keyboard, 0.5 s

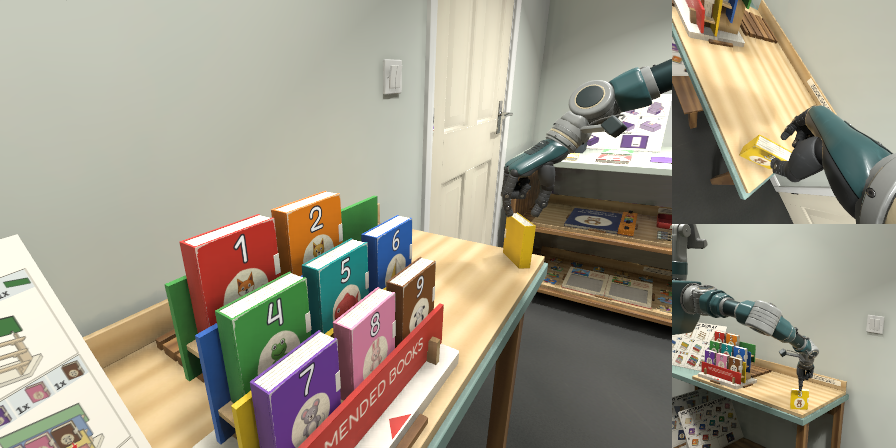R 359 246 716, -3 100 0, -100 -3 8, 20, tips 15 22 124, 15 71 126, 7 44 74, -10 40 66, -21 39 60. Base. Camera 373, -2 34 94, 100 5 0

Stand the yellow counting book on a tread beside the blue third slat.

> a1 f11 w1
